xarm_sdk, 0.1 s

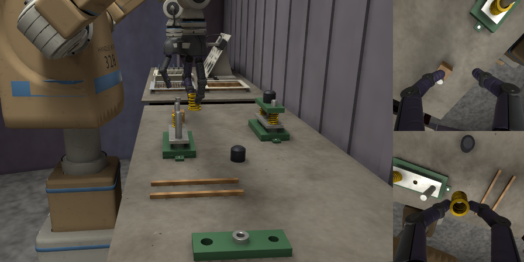R 307 -128 178, 0 -1 -100, 28 -96 1, 25, tips 0 -19 146, 0 22 146. L 283 204 156, 0 -1 -100, -81 -59 0, 46, tips 0 31 146, 0 -31 146. Base. Camera 215 -995 360, 11 95 -30, 99 -11 0
right.set_servo_cartesian([307.0, -128.2, 178.4, 179.4, 0.0, 16.4])
right.set_gripper_position(166)
right.move_thumb(0.0, -19.3, 145.7)
right.move_index(0.0, 21.9, 145.8)
left.set_servo_cartesian([282.6, 204.0, 156.4, 179.8, -0.5, -53.7])
left.set_gripper_position(309)
left.move_thumb(0.0, 31.4, 145.8)
left.move_index(0.0, -31.1, 146.2)
base.move(0.0, 0.0, 0.0)

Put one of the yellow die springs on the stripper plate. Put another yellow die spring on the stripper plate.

right.set_servo_cartesian([291.7, -92.4, 178.0, 180.0, 0.3, 18.7])
right.set_gripper_position(66)
right.move_thumb(0.0, -5.0, 140.1)
right.move_index(0.0, -0.7, 136.9)
left.set_servo_cartesian([285.9, 247.6, 155.6, 180.1, -0.1, -51.7])
left.set_gripper_position(310)
left.move_thumb(0.0, 31.8, 145.7)
left.move_index(0.0, -31.6, 146.1)
